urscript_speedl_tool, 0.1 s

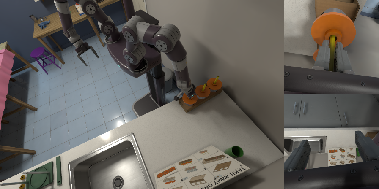R -500 651 712, 34 85 -41, 78 -1 63, 94. L 183 836 450, 31 94 14, -41 0 91, 15. Base. Camera 998, -16 85 50, 98 18 0

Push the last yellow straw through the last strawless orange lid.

speedl(in_tool([0.003, -0.001, -0.001, 0.00, 0.00, 0.00]), a=5) # right
rq_move(0) # right
speedl(in_tool([0.005, 0.001, 0.002, 0.00, 0.00, 0.00]), a=5) # left
rq_move(222) # left
set_base([0.000, 0.000, 0.00])
